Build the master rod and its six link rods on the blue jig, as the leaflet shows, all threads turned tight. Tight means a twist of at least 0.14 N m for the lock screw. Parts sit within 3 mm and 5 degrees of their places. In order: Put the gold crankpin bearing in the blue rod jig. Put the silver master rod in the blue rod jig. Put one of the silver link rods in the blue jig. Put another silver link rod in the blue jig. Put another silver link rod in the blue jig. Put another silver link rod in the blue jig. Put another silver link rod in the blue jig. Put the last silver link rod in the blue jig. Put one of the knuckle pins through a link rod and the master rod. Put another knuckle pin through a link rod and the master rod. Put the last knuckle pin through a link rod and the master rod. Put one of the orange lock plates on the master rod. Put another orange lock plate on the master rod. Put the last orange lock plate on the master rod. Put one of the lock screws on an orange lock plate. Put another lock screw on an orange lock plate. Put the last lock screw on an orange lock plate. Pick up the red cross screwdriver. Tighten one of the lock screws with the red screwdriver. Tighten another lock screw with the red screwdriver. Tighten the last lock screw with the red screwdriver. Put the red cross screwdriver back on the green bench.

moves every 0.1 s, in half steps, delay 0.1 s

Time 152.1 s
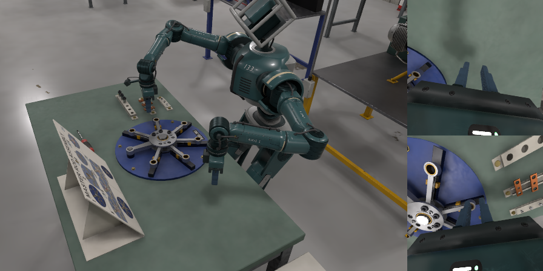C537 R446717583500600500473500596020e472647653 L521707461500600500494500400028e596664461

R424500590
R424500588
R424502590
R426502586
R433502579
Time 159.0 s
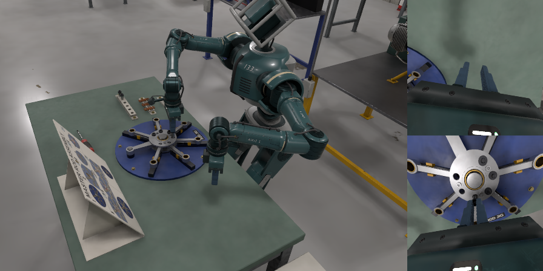C537 R479716542500600500472500596008e479645616 L521707461500600500494500400028e596664461

R500512500
R500510502
R500510502
R500512500
R500512500
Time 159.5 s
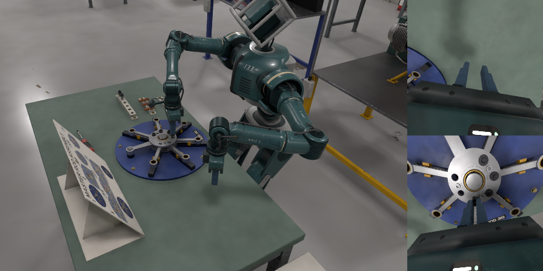C537 R479719542500600500472500596008e478646615 L521707461500600500494500400028e596664461

R500512500
R500510500
R500510500
R500512500
R500510502
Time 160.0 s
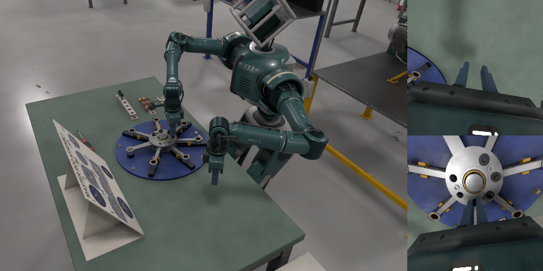C537 R479723542500600500472500596008e478648615 L521707461500600500494500400028e596664461

hold
hold
hold
R500502500500500500512
hold
R500500500
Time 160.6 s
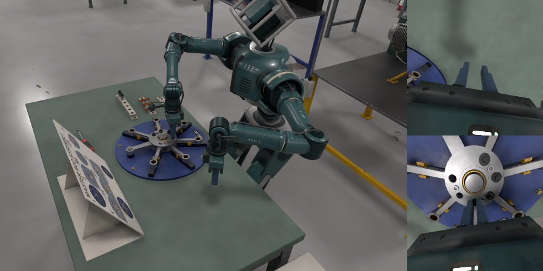C537 R479723542500600500472500596013e478648615 L521707461500600500494500400028e596664461

hold
hold
hold
R495478503
R488460514
R465466545
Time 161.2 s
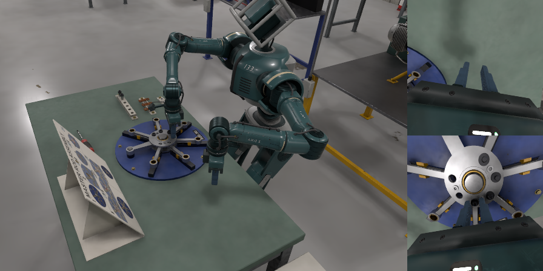C537 R479722543500600500472500596020e478648615 L521707461500600500494500400028e596664461

R440482578e480480576
R423494594
R423500596
R423500596
R423500596
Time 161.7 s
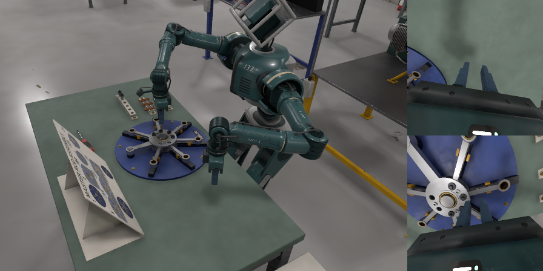C537 R463717562500600499472501596020e473644635 L521707461500600500494500400028e596664461

R423502596
R425502596
R423500598
R423500596
R423502596
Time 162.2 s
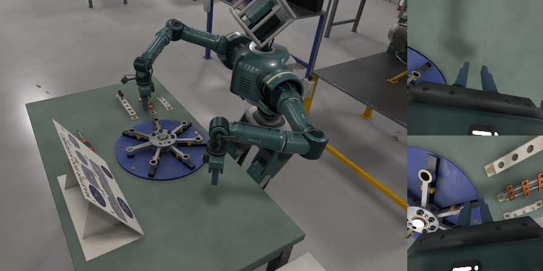C537 R441717588500600499472501596020e472647656 L521707461500600500494500400028e596664461

R425502596e506508539
R423502596502502500500
R423500594
R427502592
R430502587
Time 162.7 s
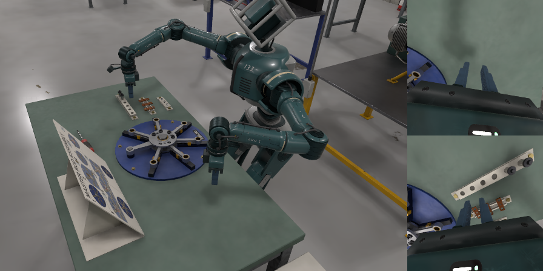C537 R420718614501600500473500596020e474650666 L521707461500600500494500400028e596664461

R443506572
R455512554
R473516532
R485516516
hold
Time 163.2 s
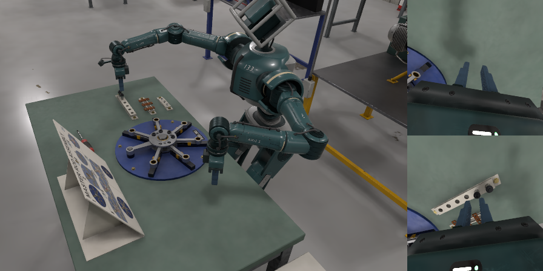C537 R406720632501600500473500596020e473655665 L521707461500600500494500400028e596664461

R498502500
hold
hold
hold
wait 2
R500516500
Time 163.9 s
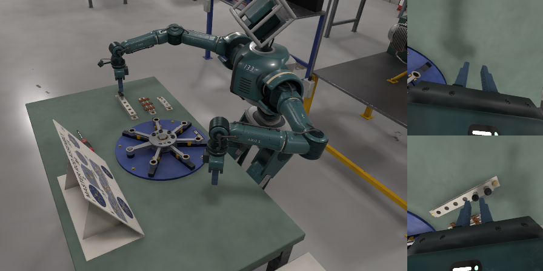C537 R405721632500600500473500596020e472656665 L521707461500600500494500400028e596664461

R500530500
R500532502
R500522502
R500512500
hold
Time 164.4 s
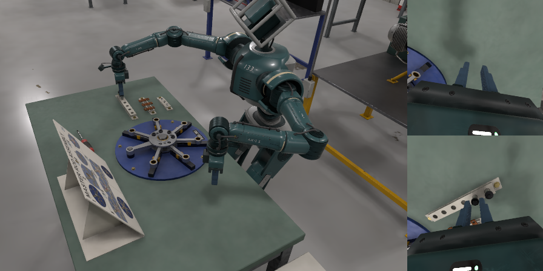C537 R405727633500600500473500596020e472659665 L521707461500600500494500400028e596664461

hold
R500500500500500500480
hold
hold
hold
hold
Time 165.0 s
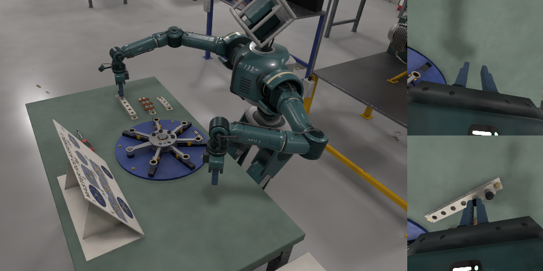C537 R405728633500600500473500596008e472659664 L521707461500600500494500400028e596664461

hold
R500476500
R502450498
R506424489
R514414476
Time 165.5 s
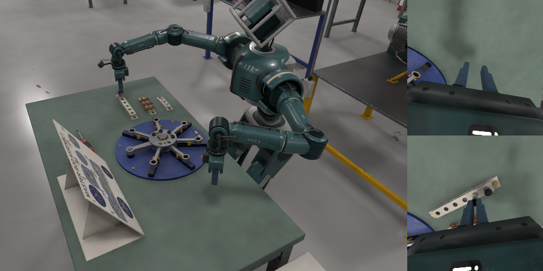C537 R405722632500600500473500596008e472657665 L521707461500600500494500400028e596664461

R533426444e509454497
R551452415498500500500e505462493
R560476398e501474482
R563492392e498480471
R565500391
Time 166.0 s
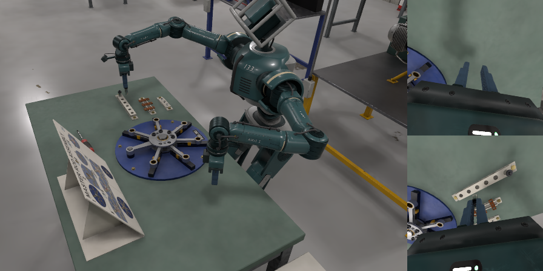C537 R417706612500600500473500596008e474647663 L521707461500600500494500400028e596664461

R565502391
R563500390
R563500390
R565500391
R565500391
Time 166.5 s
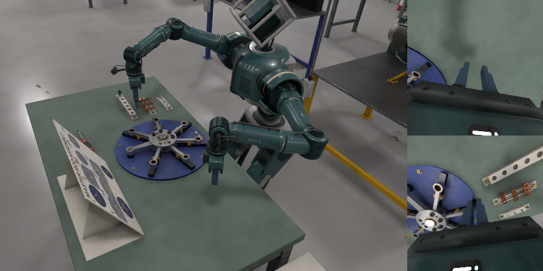C537 R435706582500600500473500596008e473644650 L521707461500600500494500400028e596664461

R565500391e508490418
R565500391
R563498392
R563500392
R560502396
